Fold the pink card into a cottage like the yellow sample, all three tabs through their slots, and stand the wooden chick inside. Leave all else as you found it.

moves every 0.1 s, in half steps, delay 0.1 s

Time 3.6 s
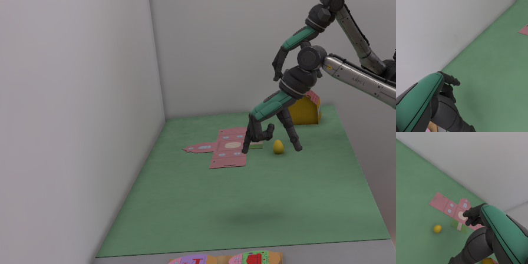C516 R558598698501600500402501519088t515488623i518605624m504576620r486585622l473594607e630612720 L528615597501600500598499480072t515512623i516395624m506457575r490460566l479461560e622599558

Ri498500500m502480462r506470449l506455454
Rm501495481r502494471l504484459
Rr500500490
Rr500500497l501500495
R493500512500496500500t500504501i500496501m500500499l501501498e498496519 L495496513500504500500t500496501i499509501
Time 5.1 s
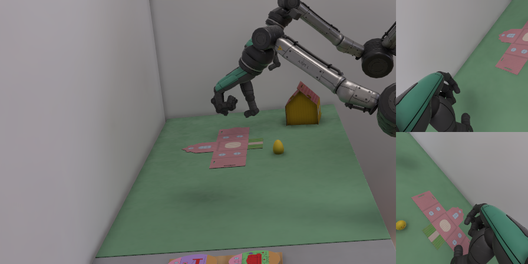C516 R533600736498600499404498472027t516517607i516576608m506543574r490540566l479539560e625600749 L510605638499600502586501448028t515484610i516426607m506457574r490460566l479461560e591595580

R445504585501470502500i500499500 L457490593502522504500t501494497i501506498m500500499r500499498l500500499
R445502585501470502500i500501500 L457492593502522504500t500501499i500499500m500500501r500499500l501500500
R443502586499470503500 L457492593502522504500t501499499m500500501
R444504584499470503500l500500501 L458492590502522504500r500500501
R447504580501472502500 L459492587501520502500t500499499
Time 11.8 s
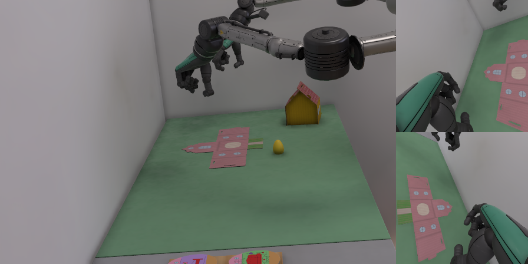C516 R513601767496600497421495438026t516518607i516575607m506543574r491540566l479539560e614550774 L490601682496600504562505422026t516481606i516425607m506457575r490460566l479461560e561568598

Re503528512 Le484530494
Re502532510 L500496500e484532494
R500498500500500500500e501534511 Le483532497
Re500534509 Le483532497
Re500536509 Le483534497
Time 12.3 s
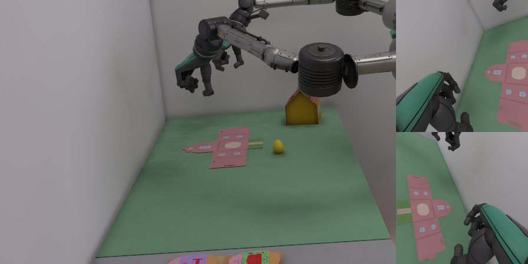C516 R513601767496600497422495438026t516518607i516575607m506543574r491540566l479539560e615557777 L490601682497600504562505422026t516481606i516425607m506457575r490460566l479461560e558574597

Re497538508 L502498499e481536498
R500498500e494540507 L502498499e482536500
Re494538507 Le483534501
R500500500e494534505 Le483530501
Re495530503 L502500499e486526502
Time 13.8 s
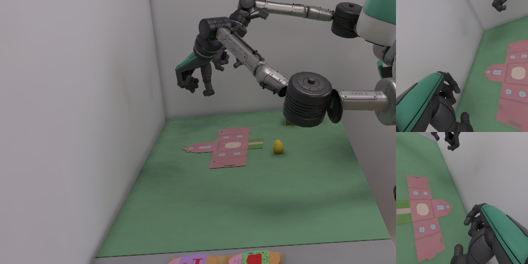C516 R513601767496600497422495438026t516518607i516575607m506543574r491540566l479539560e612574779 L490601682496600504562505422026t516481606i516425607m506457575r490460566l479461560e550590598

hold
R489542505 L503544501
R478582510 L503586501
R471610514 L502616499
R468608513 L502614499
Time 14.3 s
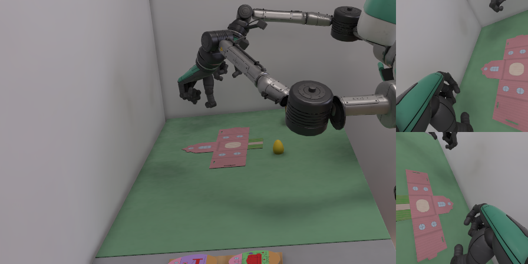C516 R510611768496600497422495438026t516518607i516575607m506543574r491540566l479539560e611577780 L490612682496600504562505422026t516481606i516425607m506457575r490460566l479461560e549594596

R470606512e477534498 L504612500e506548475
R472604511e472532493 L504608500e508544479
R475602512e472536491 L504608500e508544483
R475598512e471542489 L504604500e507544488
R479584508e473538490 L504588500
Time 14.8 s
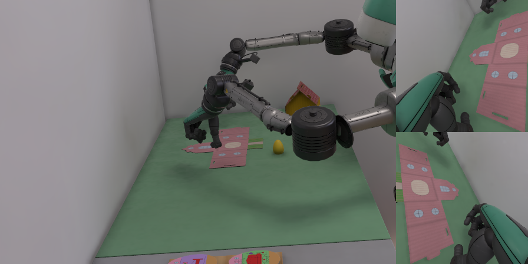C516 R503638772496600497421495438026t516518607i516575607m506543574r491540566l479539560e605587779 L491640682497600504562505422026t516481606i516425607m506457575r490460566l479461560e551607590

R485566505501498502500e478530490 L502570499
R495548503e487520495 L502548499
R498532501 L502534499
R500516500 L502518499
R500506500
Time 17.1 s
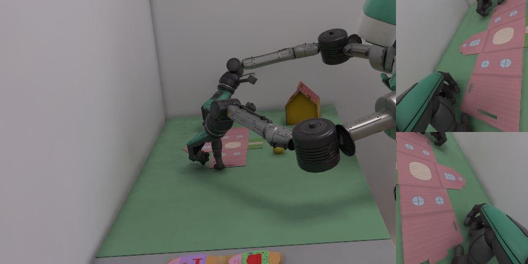C516 R499652772496600497422495438027t515518607i516575607m506543574r491540566l479539560e600594777 L492653684497600504562505422027t515483607i516425607m506457575r490460566l479461560e552614590

R500496496 L503496505t504498500
R500494496t503502499 L503494505
R500492496 L503492505
R499492494 L503490505
R499492494 L503488505t503497499
R499492494 L503488505
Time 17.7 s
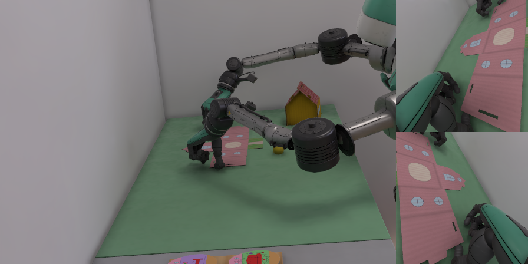C516 R499651772496600497422495438027t516518607i516575607m506543574r491540566l479539560e600594777 L492652684497600504562505422028t516483607i516425607m506457575r490460566l479461560e551613590

R499492494 L503488505t503497498
R501492493 L503490505t503496498
R500492491t504503498 L503490507
R498492492 L503490507
R498490492 L502486510
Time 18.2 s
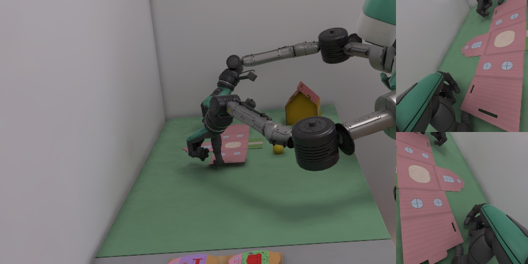C516 R500649772496600497422495438026t516518607i516575607m506543574r491540566l479539560e600593777 L492650684496600504562505422026t516481606i516425607m506457575r490460566l479461560e551613591

R499490489 L502486510
R499488487 L503482512
R499486487t504502499 L504480514
R498482486 L503476516t504498499
R499482483 L503478516
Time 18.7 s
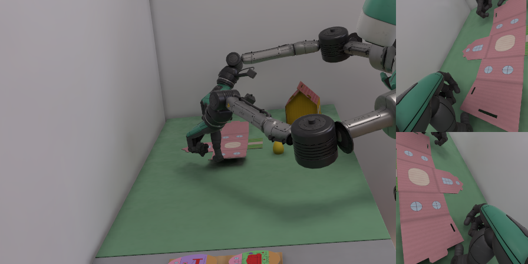C516 R499646771495600497422495438026t516519606i516575607m506543574r491540566l479539560e600592777 L492647684497600504562505421026t516481606i516425607m506457575r490460566l479461560e551612591

R498482481499502498500 L504478518
R497484479 L503478521
R497484479t504500500 L504478522
R498488481 L504482522t504499500
R498496486
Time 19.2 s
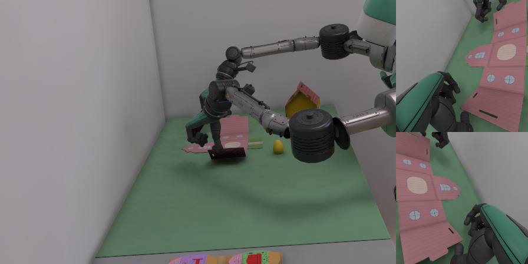C516 R499641769496600497422495438025t517520606i516575607m506543574r491540566l479539560e600590777 L492641688497600504562505421025t516480606i516425607m506457575r490460566l479461560e550609594

Rt503500500 Lt504500500
R500512500 L501514497
R502522508t502499500 L501524488
R502532514e501508502 L500536482t503501501e506510480
R501532517t502499501 L500536480
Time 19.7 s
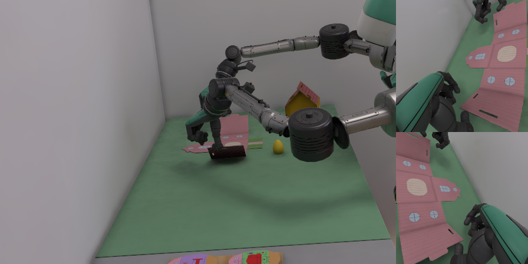C516 R499641769496600497422495438025t517519606i516575607m506543574r491540566l479539560e600590777 L492641687497600504562505422025t517480606i516425607m506457575r490460566l479461560e550609594

R501520522 L501524478t503501501
R502506523t503500500 L499508474
R504498518t501500500 L497498479t499500500
Rt498500500 L500498491t498500500
R501500502 Lt497500500
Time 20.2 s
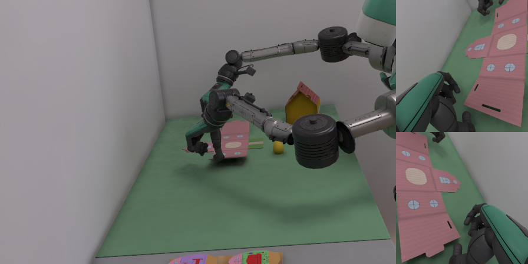C516 R500645774496600497422495438026t519518607i516575607m506543574r491540566l479539560e600592777 L491646682496600504562505422026t519481607i516425607m506457575r490460566l479461560e552611589

Rt498500500
hold
R498490492500502500500 L503488505502498499500
R492472479500506500500 L507470514503496496500
R480466463501514497500 L512462525505490496500
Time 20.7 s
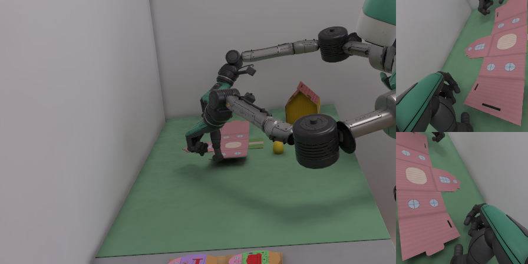C516 R499644773496600497421495439026t516518607i516575607m506543574r491540566l479539560e600591777 L492645682497600505563506422026t516481607i516425607m506457575r490460566l479461560e551610590

R468478446504524494500 L519474535507480492500
R460494433506532493500e473468471 L527492543513474490500
R455502426506536493500e466466461 L528504546515470489500
R453506427506536493500e457470450 L531508547514468487500
R453506427506538493500e454480444 L531506547514468487500
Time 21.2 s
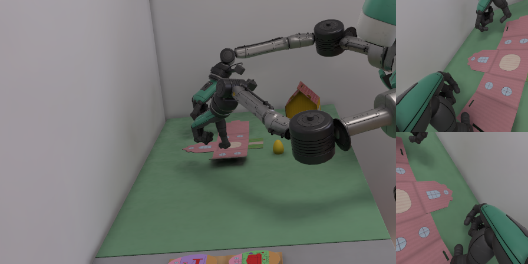C516 R491641760501600500410501456026t516518607i516575607m506543574r491540566l479539560e595585771 L497641691503599512575506434026t516481607i516425607m506457575r490460566l479461560e550610593

R454510429506536493500e452494441 L534510548516468486500
R455514433504530494500 L532508549516468488500e497506526
R462524443503522496500 L532506549515468489500
R471530456502514499500e468524460 L531506547514466487500
R479536470 L530514546514470487500
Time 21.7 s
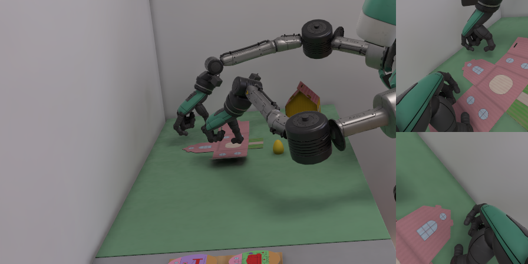C516 R480644743508600501402508482026t516518607i516575607m506543574r491540566l479539560e583583756 L505642704508596526591503459026t516481607i516425607m506457575r490460566l479461560e549612600

R488536484500502500500 L525520539511474490500
R494524492 L517528527508482494500
R500512496 L513540514505490496500
L505542506
L501538502502498499500
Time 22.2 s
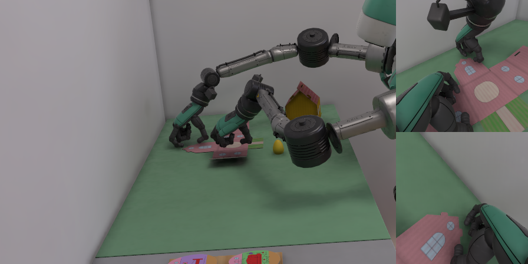C516 R477652739509600501401509485026t516518607i516575607m506543574r491540566l479539560e579589752 L511650712510593536597498478026t516481607i516425607m506457575r490460566l479461560e550618606

L500526500e501506497
L502514499500500500500
hold
hold
hold
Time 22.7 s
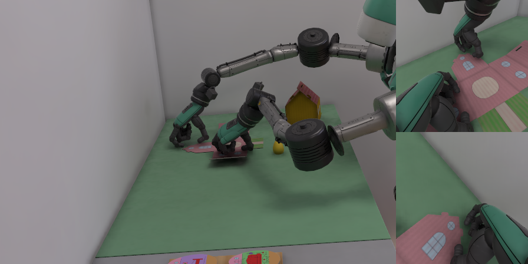C516 R477652739508600501401509485026t516518607i516575607m506543574r491540566l479539560e579589752 L511653713510592537598499478026t517481606i517424607m506457575r490460566l479461560e550618606

hold
R499500503 Li499501501
Lt499501501
hold
Ri500500501
Lt499501501i500500502
hold
R500502500 Li499500502
R510506498 L502512499
R522510494 Lt498501501
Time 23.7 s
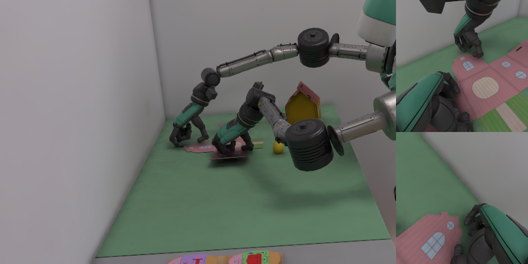C516 R477651739508600501401508485026t516518607i516575608m506543574r491540566l479539560e580588753 L511653713509592537598499478026t517481606i516425607m506457575r490460566l479461560e550618606

R522510494
R515508495
R507508497
Lt498502500
R502506499i500499501
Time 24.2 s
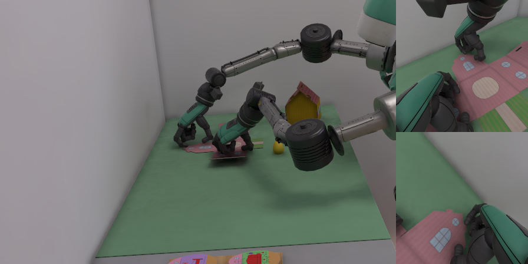C516 R481652738508600501401508486026t516518607i516576607m506543574r491540566l479539560e582586756 L511653713509592537598499478026t516481607i516425608m506457575r490460566l479461560e550618606

R502504499
Lt499501500i499499501
R502502499
hold
R502502499i500498500
R500500500
R500498500
R500496500
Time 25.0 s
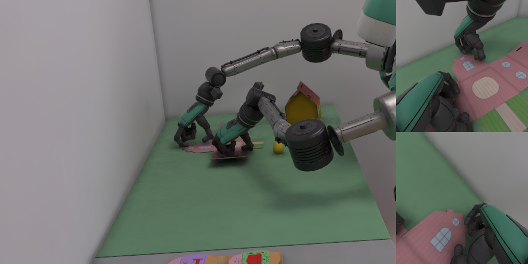C516 R481651737508600501401509485027t516518607i516576608m506543574r491540566l479539560e582586756 L511653713509592537598499478026t516481606i516425607m506457575r490460566l479461560e550618606

R500494500i500497499
R503494501 Lt500502501
R503494501
R503494501 Li499498501
R502492499i501496499
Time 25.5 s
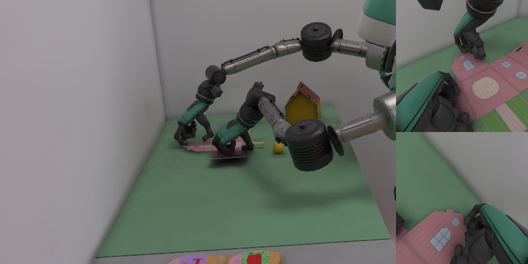C516 R481650737508600501401509485027t516518607i516577608m506543574r491540566l479539560e582585756 L511653713510592537598499478026t516482607i516425607m506457575r490460566l479461560e550618606

R502490499
R504490498 Lt500501500
R504488498i501495498
R505486497497498499500
R506484499496498497500
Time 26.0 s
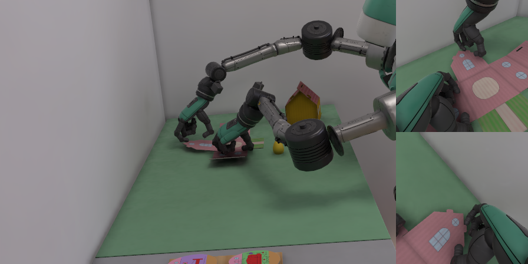C516 R482646737508600501401508485026t516518607i516576608m506543574r491540566l479539560e583584757 L511653713510592537598499478026t516482606i516425607m506457575r490460566l479461560e550618606

R508484498496498495500e503492501 Li499497502
R508480498495498494500e504490498
R513478499493496494500i501494498 Lt501501501
R514476498493496494500
R515478500493498494500 Lt501501500
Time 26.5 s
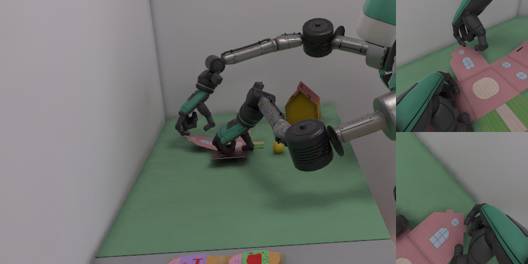C516 R484641737511599497402511483027t516518607i516576607m506543574r491540566l479539560e584582757 L511653713510592537597499478026t516482606i516426607m506457575r490460566l479461560e550618606

R513486499495498494500 Li499496502
Lt501500500
Lt502500500
R501506497i500495500 Li499495502
Ri500495501
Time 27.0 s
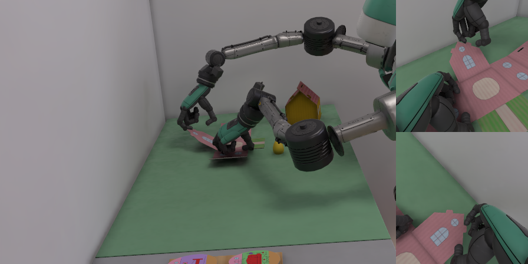C516 R485638738514599494402513482026t516518607i516575606m506543574r491540566l479539560e585581758 L511653713509592537598499478026t518482606i516426607m506457575r490460566l479461560e550619606

R510498498498500496500
R523484498496502495500
R534474497492502493500 Li498494503
R539472497490498489500
R540476497490496487500
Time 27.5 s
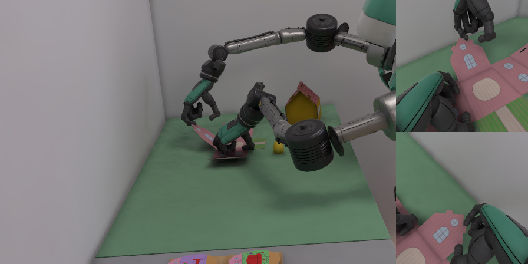C516 R491633737517598490403515482025t516518607i516573607m506543574r491540566l479539560e588579762 L511653713509592537598499478026t519482606i516426607m506457575r490460566l479461560e550619606

R544480495490496487500i500498500 Li498493503
R549478497491498491500i500503500e532480525
R557484495495498494500i499504500
R565494494i500504500 Lt499499500
R569516492i500502500 Lt498499500i498493503
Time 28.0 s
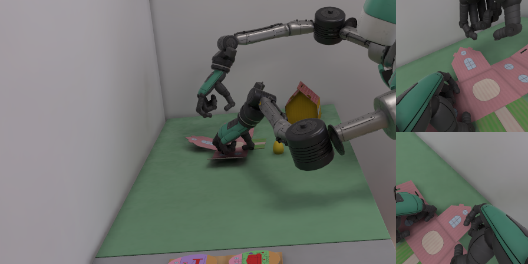C516 R505628735524596485404520479026t516518607i516574607m506543574r491540566l479539560e598575770 L511653713509592537598499478026t519482606i516425607m506457575r490460566l479461560e550618606

R569530492
R567540493497500499500e550500536 L497512499t498500500
R563544493e545512534
R555550494e535528532
R540542495e528528527
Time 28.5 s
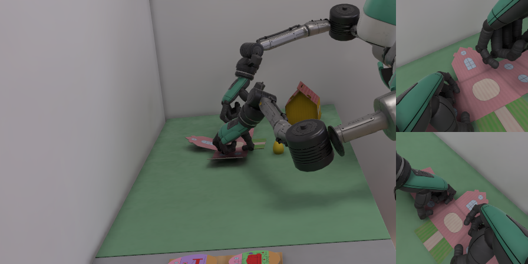C516 R521638733524596484404520479026t516518607i517575607m506543574r491540566l479539560e610578779 L511653713509592537598499478026t517481606i516424607m506457575r490460566l479461560e550619606

R521526497
R501500511
R484474536 Lt498501500i498494503
R472460559
R465464572
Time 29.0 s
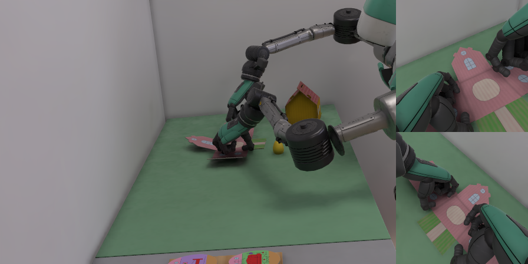C516 R522636739524596484404520479026t516518607i517575607m506543574r491540566l479539560e612579781 L511653713509592537598499478026t516481606i516424608m506457575r490460566l479461560e550618606

R457482578 L500506500t499501501
R449498584501498502500e477508489 L504494505498504496500
R448510586497496508500e472516493 L512486512499510498500i499495503
R449516585494492516500e483528497 L522486523499514498500t501500500
R455522578491488524500e488540503 L533488533500516500500i500501500
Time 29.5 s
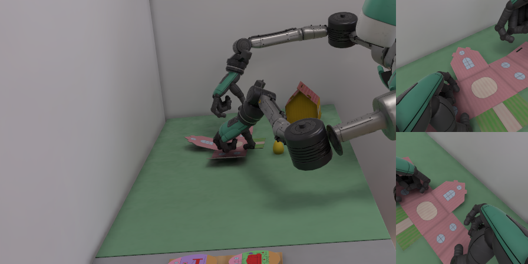C516 R511635758521596483404517477026t516518607i517575607m506543574r491540566l479539560e608582780 L513652714511593536597498474029t515482607i515419611m506457575r490460566l479461560e550618606

R461526573492484530500e492544506 L537496538500518500500i501505497
R466534564492486530500e492546506 L534504535500516500500i501505497
R474540552493488523500e491540500 L523508527500512500500
R484550532496492515500 L516514515500508500500
R491558513498496510500 L510520507i500501500
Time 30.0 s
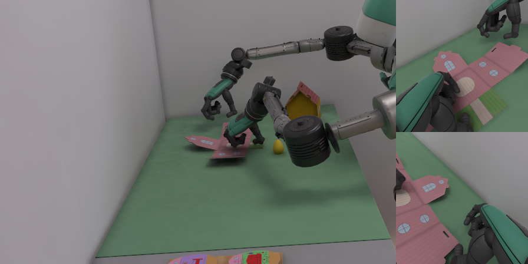C516 R501645775501598478406493466026t516518607i517575607m506543574r491540566l479539560e604594780 L521652722516593534592498462027t516482607i516424608m506457575r490460566l479461560e550618612

R496550502 L503520501
R500528500 Lt500499500
hold
hold
hold
R496476500501502497500 L496500497499502498500
